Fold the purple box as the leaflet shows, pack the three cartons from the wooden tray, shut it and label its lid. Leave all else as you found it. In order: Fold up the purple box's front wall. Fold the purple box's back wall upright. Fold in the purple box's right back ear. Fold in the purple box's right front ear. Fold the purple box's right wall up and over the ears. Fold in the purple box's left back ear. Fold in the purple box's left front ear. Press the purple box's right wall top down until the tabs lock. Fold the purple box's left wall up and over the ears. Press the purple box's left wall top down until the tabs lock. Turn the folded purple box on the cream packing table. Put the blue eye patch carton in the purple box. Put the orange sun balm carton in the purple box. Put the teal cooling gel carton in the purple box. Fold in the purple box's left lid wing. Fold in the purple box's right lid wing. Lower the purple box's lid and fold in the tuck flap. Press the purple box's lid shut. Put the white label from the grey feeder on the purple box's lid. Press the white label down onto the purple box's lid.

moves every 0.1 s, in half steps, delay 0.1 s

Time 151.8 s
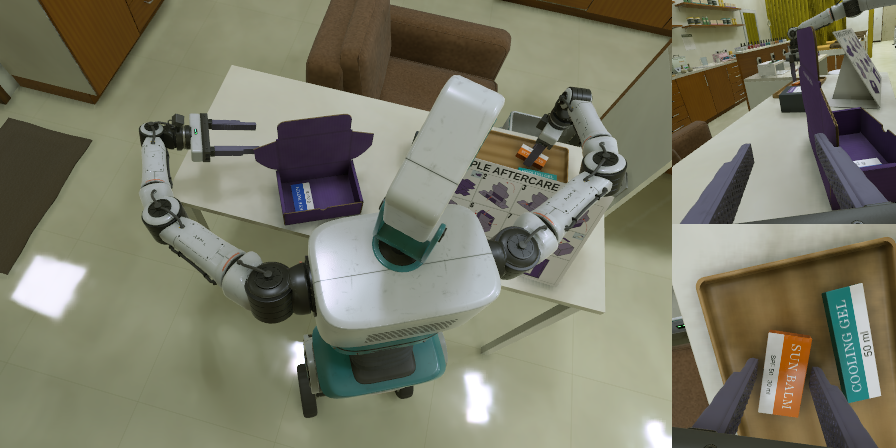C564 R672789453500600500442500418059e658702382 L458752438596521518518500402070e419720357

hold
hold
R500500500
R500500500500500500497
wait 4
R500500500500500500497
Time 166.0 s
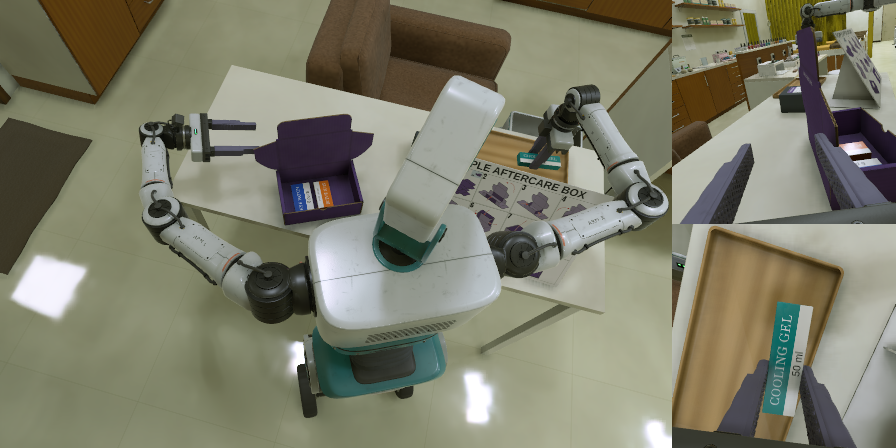C564 R655764436500600501496501400035e670698361 L458752438596521518518500402070e419720357

R393468537498454499500
R389474542497452501500
R388476544499452502500
R390476540502452501500
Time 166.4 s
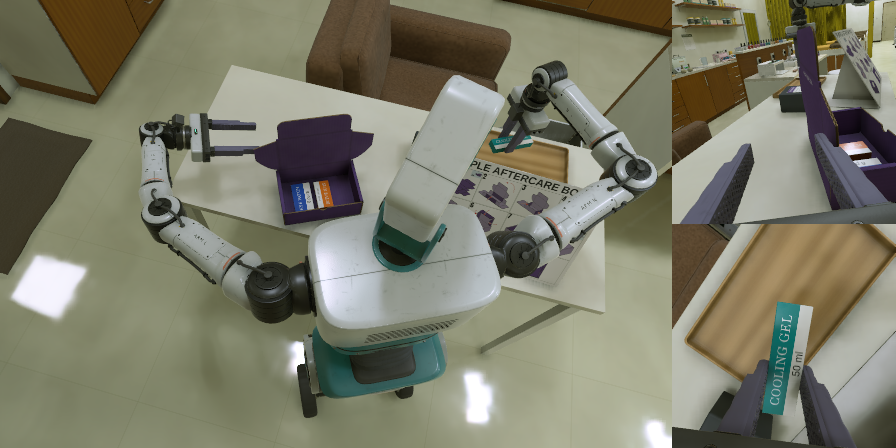C564 R630757444500600500532500405035e661691376 L458752438596521518518500402070e419719357

R389478533502452501500e446468561
R386482516500452500500
R383488499500452500500
R384492488499452502500
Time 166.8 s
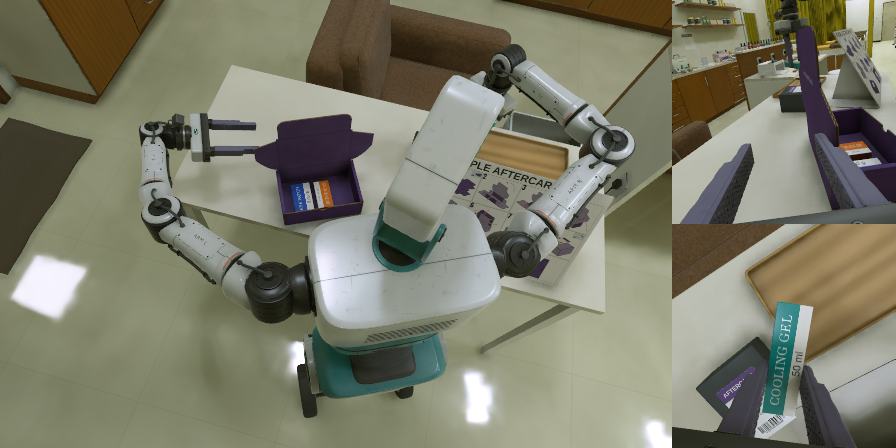C564 R605754448501600500565499424035e650685388 L458752438596521518518500402070e418719357

R383492485501452503500
R381492485501452503500e443484539
R383492481500452500500e437482538
R389494468500452500500e442488532
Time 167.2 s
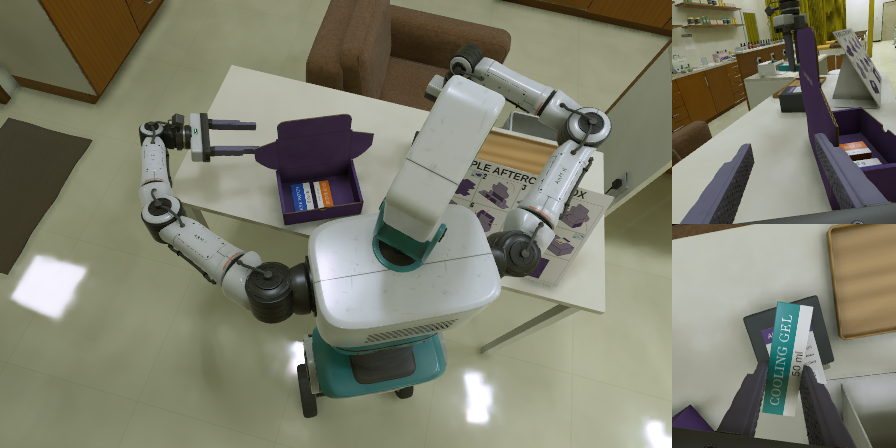C564 R578752444500600500588500453035e637682397 L458752438596521518518500402070e419719357

R397500450499452502500e451490523
R409504431499452502500
R417508418502452501500
R420512413500454500500
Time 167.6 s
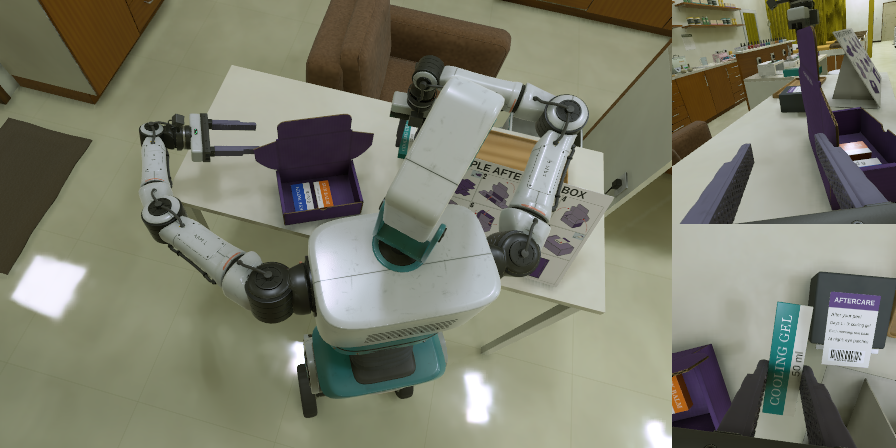C564 R558753430501600500599500489035e627680401 L458752438596521518518500402070e418720357

R417514418499456502500
R412524439499466502500e432496521
R403536462499478502500
R398546477497488501500
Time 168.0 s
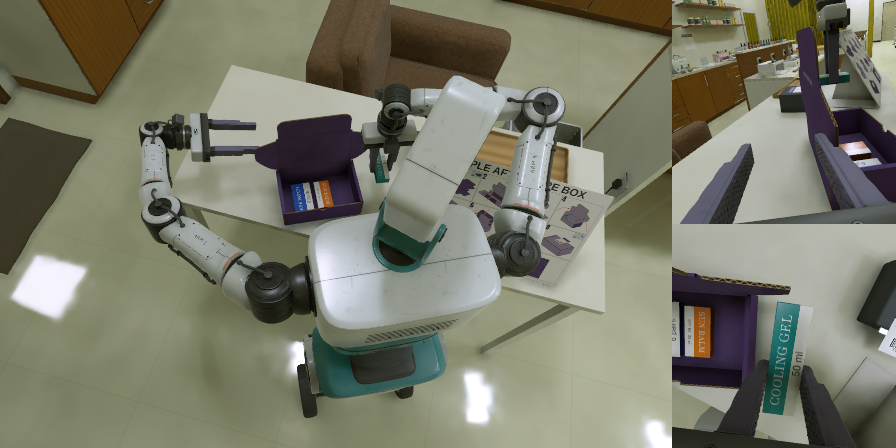C564 R538758415500600500599500516035e611680406 L458752438596521518518500402070e419719357

R399550484499494502500
R418546489
R444534493
R472518498
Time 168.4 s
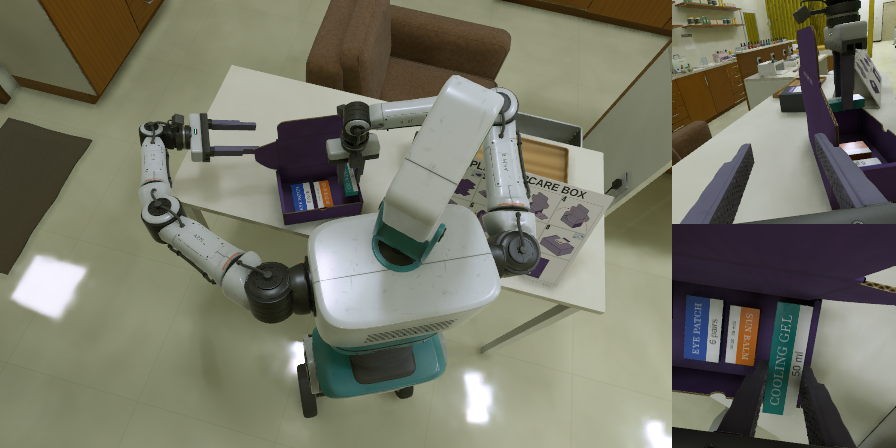C564 R520768412500600499598500519035e593686409 L458752438596521518518500402070e418719357

hold
R501500503500500500500
hold
hold
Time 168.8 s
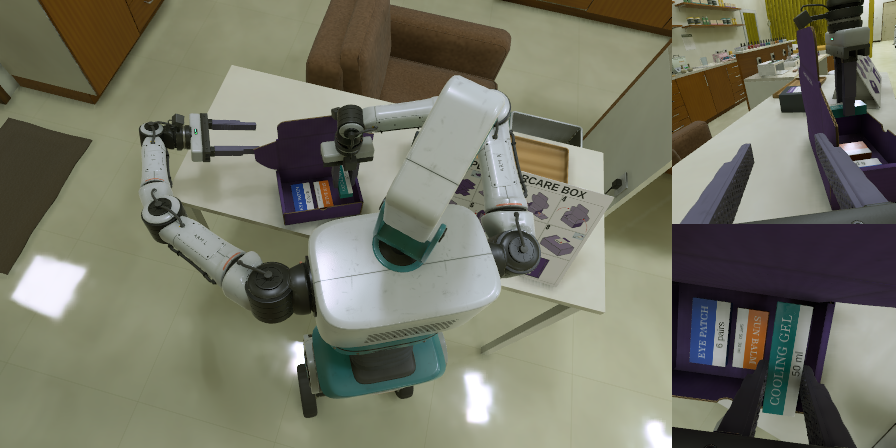C564 R519769412500600499598500519035e592687409 L458752438596521518518500402070e419719357

R499514502
R499532502
R500552500
R502564501
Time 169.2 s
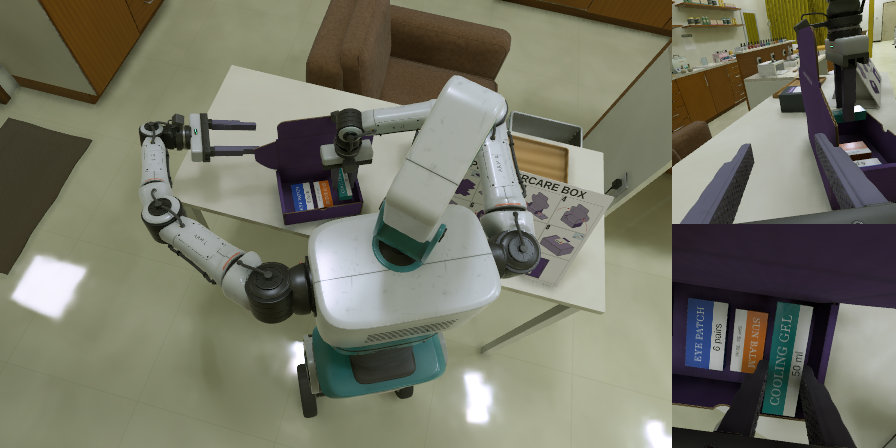C564 R519776413500600499598500519035e591690410 L458752438596521518518500402070e419719357

R500564500
R500556500e490522502
R500540500502500501500
R500522500
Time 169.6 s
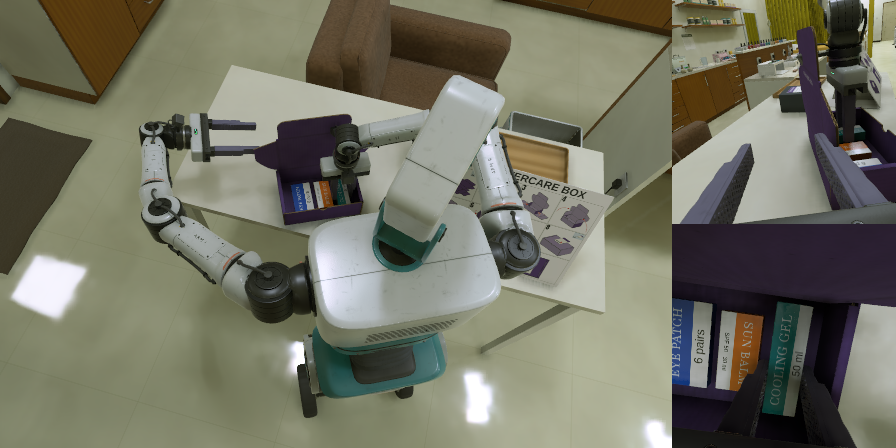C564 R519788413500600500598500519035e590696410 L458752438596521518518500402070e419719357

R500508500
hold
hold
hold
Le501508498
